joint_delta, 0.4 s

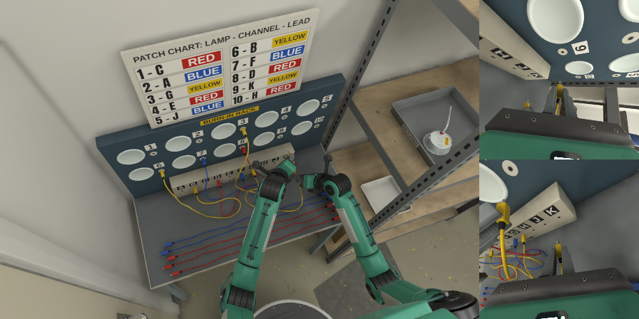R joints 14 9 -6 103 25 -72 19, 660 -194 868, 63 33 -70, -1 -90 -43, 11. L joints 32 -8 -34 83 20 -48 60, 705 -164 963, 64 -64 -42, 1 -54 84, 11. Torso joints 692. Base. Camera 211 210 2031, 45 -16 -88, -32 -95 1

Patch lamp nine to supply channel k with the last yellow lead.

R545493492398505563470489 L560492511398551543459489 B500500500
